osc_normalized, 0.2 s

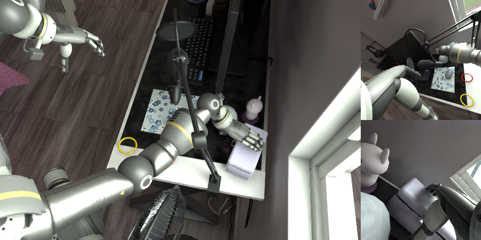R 810 -201 64, 9 -18 -98, 52 -83 20, 81, tips 13 -31 89, 17 112 88, 3 114 89, -10 111 88, -26 105 70. L 459 88 413, 0 0 -100, -100 0 0, 81, tips 13 10 103, 18 -89 104, 3 -90 105, -11 -90 102, -24 -88 86. Camera 382 -459 957, 29 42 -86, 83 -56 0

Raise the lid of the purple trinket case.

[-0.017, 0.013, -0.087, 0.050, 0.033, 0.002, -1.00, 0.000, 0.000, 0.000, 0.000, 0.000, 0.000, 0.000, 0.000, 0.000, 0.000, 0.000, 0.000, 0.000, 0.000, 0.000, 0.000, 0.000, 0.000, 0.000, 0.000, 0.000, -1.00, 0.000, 0.000, 0.000, 0.000, 0.000, 0.000, 0.000, 0.000, 0.000, 0.000, 0.000, 0.000, 0.000, 0.000, 0.000]
